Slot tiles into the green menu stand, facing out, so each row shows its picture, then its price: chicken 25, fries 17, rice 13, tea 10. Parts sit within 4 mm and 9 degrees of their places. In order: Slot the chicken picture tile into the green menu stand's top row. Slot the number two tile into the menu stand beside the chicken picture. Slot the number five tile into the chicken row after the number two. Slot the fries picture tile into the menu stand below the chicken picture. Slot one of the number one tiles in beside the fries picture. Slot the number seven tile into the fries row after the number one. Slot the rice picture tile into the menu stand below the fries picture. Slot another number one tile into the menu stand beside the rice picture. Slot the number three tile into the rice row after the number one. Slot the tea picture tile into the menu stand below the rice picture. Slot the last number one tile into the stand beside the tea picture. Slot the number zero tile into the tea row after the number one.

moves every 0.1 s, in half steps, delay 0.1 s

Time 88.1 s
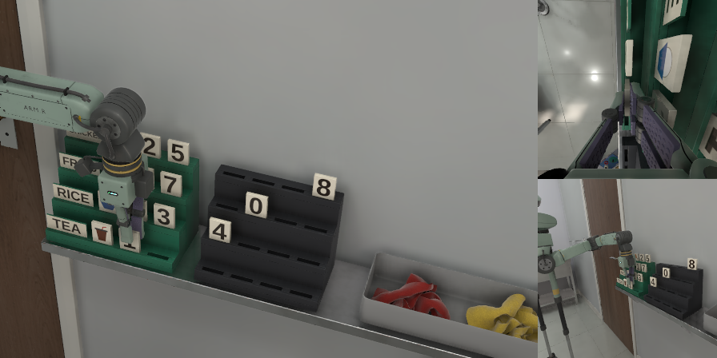C537 R452737523502600504529495595006e363680539

R500502500500500500509
hold
hold
hold
hold
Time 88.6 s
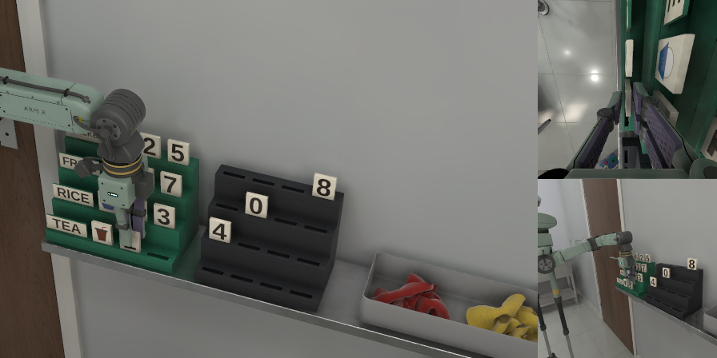C537 R452737523502600504529495595015e363680539

hold
R500488500
R500474500
R501456498
R499442496498500499497e501470492
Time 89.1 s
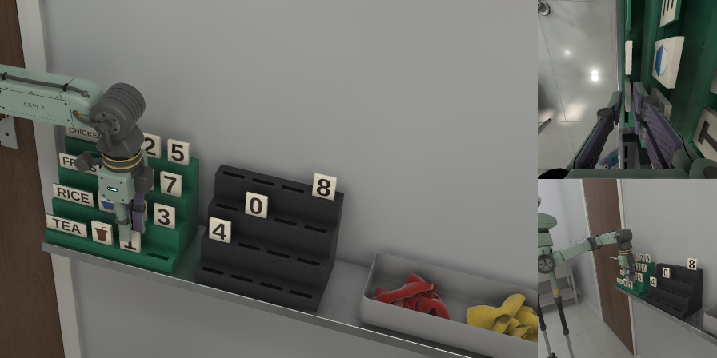C537 R452733523502600504529496595015e363679539

R499434491497500497500e497466491
R504434487497500495500e497472491
R527444488497500495500e518482489
R553454492496500494500e540488486
R578464499496502492500e561492480
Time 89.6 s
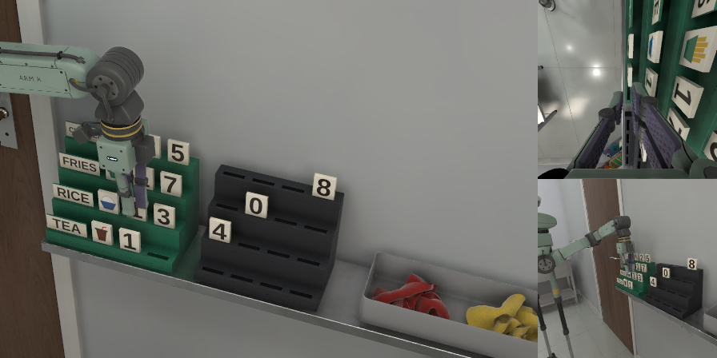C537 R456717520505600502529497596012e364672536

R594468504496502492500e578494473
R604470505496500492500e587500468
R604474505496500492500e588502462
R606474506497500491500e591504454
R605472507499500491500e593500442
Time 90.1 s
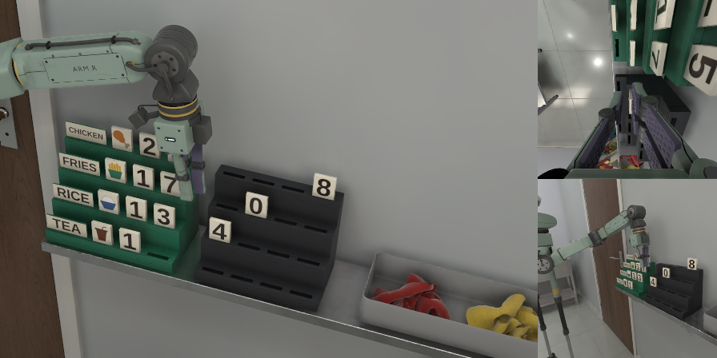C537 R481708521511599497530499595012e384671529

R597478507499500491500e588500439
R591482505499500491500e582502432
R572498505499500491500
R556514504499500491500
R530534506
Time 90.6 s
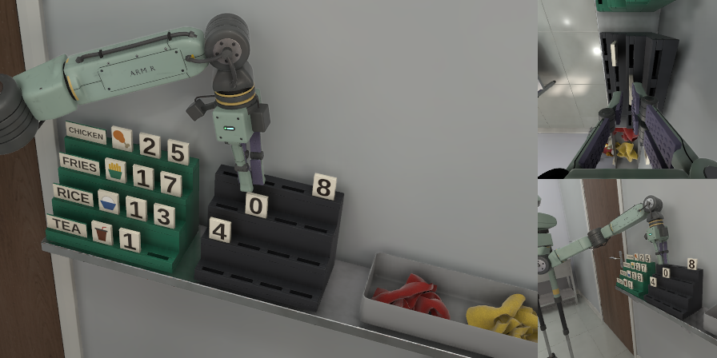C537 R504705522518598494530500595012e407672512

R512544502
R503542503
R500526500
R500514500
R500504500498500499500
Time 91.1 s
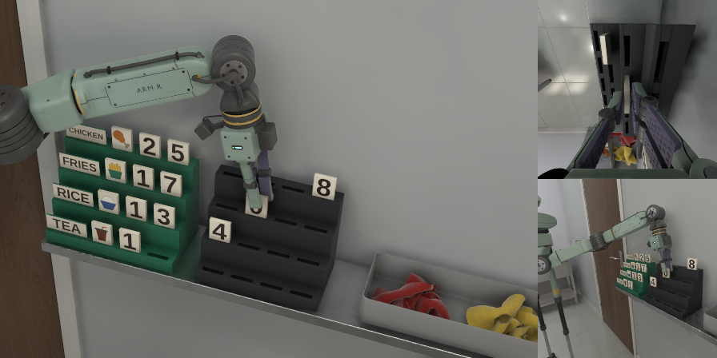C537 R507713523519598494530500595012e409677513

hold
hold
R500500500500500500488
hold
hold
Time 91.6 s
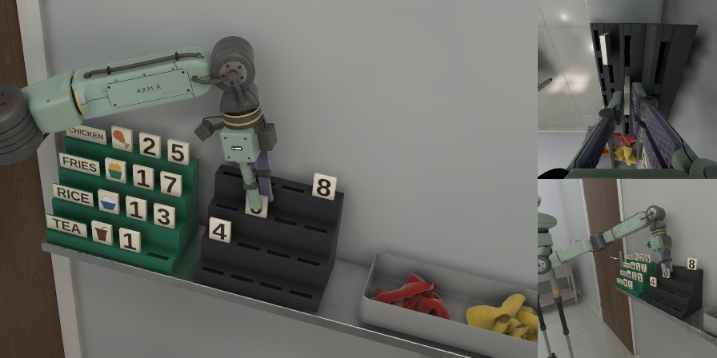C537 R507714523520598493530500595009e408677513

hold
hold
hold
R500494500
R500484500
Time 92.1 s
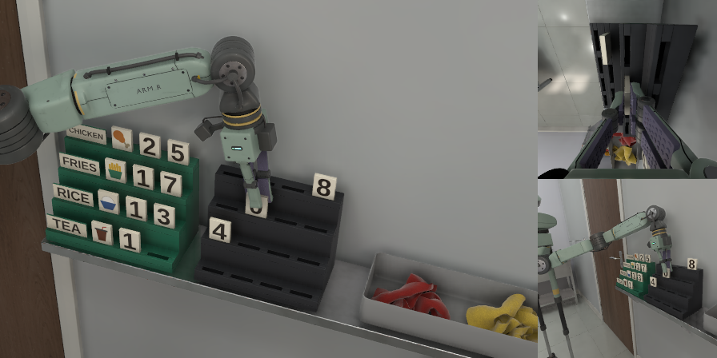C537 R507713523520598493530500595006e408677513

R500466500
R499448497
R492446491
R484456484503500499500e484468503
R468478483
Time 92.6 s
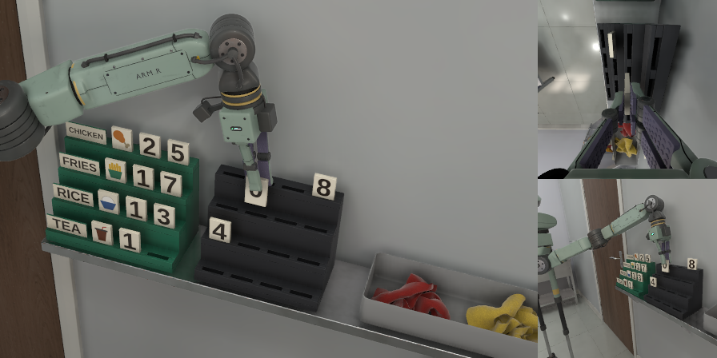C537 R506703521520598494530500595006e410673510

R446504486502500501500
R426526488500500500500
R409540489500500500500
R398544489500500500500e394510570
R396548491e394510560
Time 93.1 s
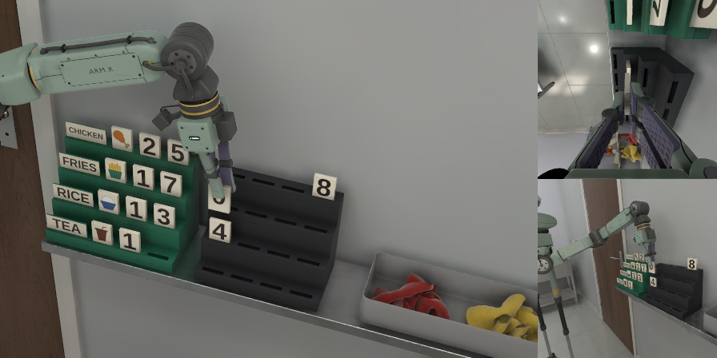C537 R488707518521598497530497595006e392672525

R401548493499500502500e405514546
R413548494e414518537
R432550501500500500500
R459552510
R479558512502500501500
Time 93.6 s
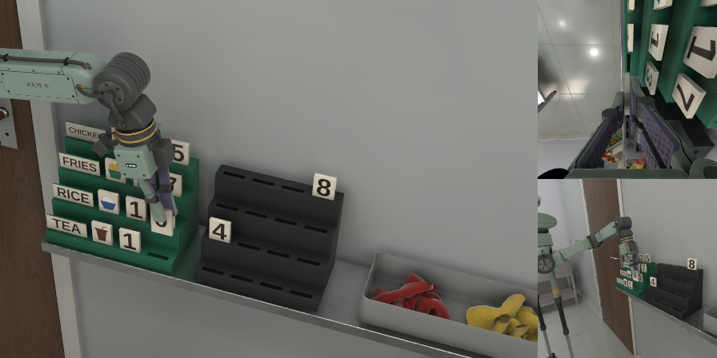C537 R466720517522598498530496595006e367675537

R494560511
R500550506e498520506
R501536503e497510503
R499520502
R500508500
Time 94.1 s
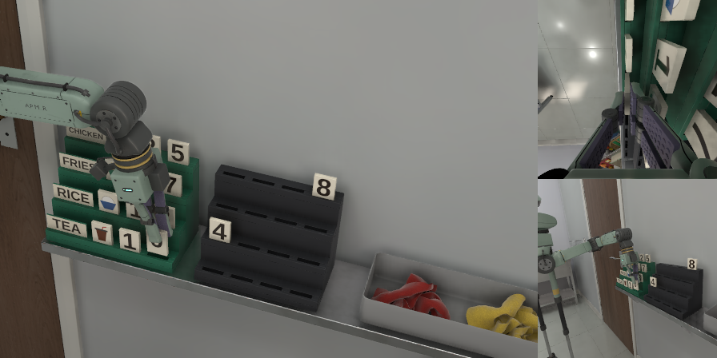C537 R464732519521598498530495595006e364682539

hold
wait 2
R500500500
R500504500502502501500
R500508500
R500510500
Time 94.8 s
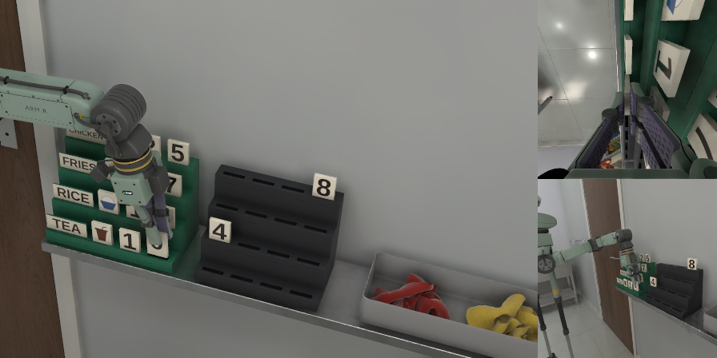C537 R464733519521598499530494595006e364682540

R500512500
R500512500
R500512500
R500508500
R500506500
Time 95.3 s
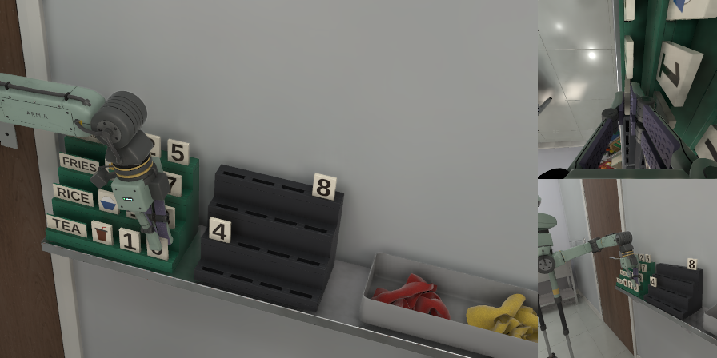C537 R464737519521598499530494595006e364684540

R500504500500500500510
hold
hold
hold
hold
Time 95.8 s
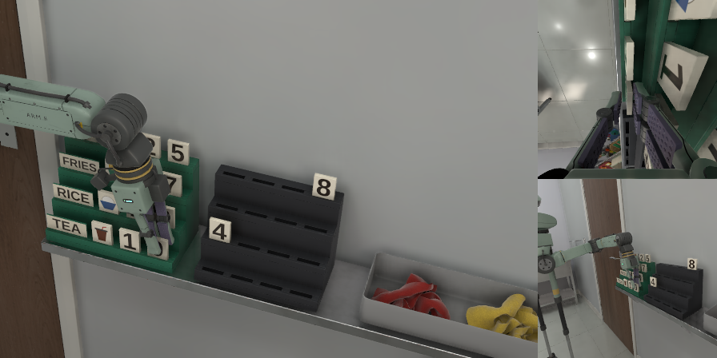C537 R464737519521598499530494595016e364684540

hold
hold
hold
hold
hold
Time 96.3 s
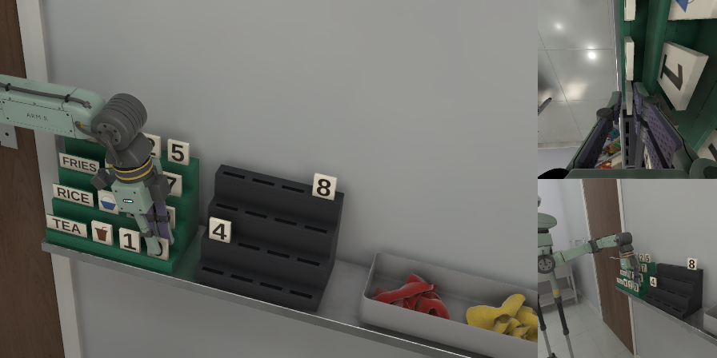C537 R464737519521598499530494595016e364684540

hold
hold
hold
R500490500
R500478500
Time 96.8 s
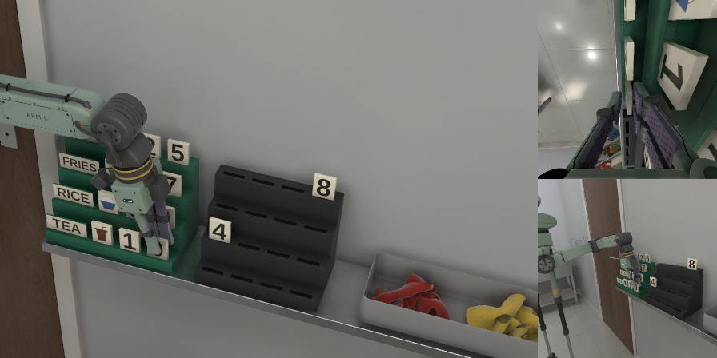C537 R464737519521598499530494595016e364684540

R503464499
R509452492e511474491
R526444479e528466484
R542444468e549468478
R552448458e557472475
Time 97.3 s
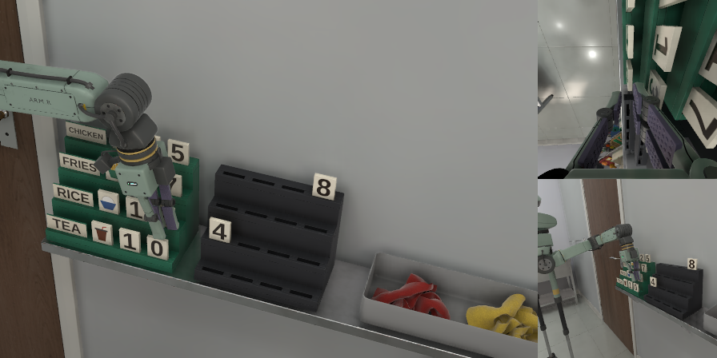C537 R468725516521598499530494595016e367679538

R549456459500500500539e555476474
R544462464e549480474
R537470472e537484478
R525480483
R518488489
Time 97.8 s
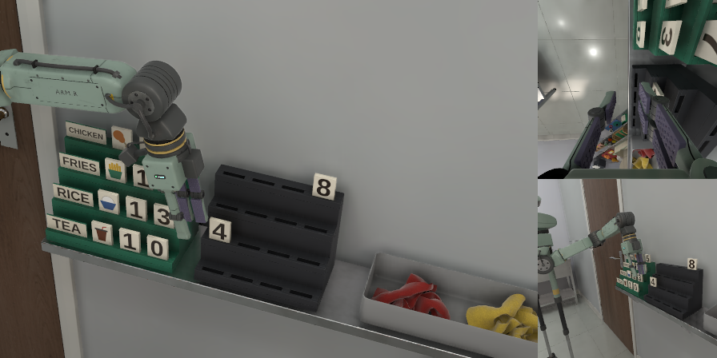C537 R480715507521598499531494595036e380673531

R508496494
hold
R500500500
hold
hold
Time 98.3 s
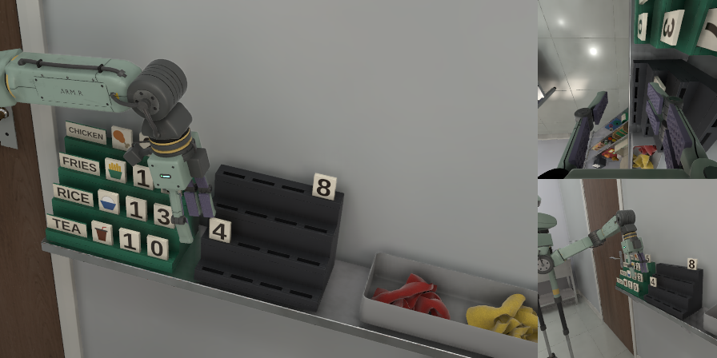C537 R481714506521598499531494595055e383672530

hold
hold
hold
hold
hold
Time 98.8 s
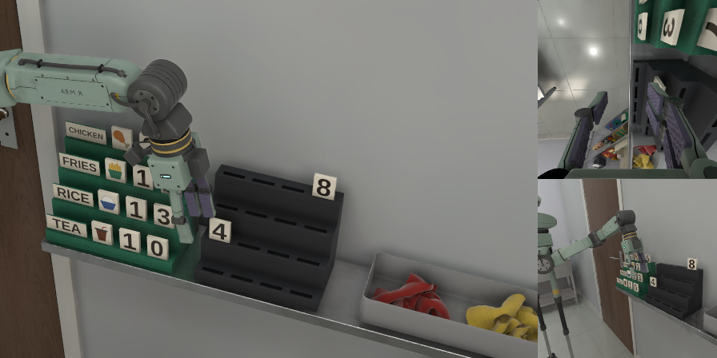C537 R481714506521598499531494595055e383672530

done
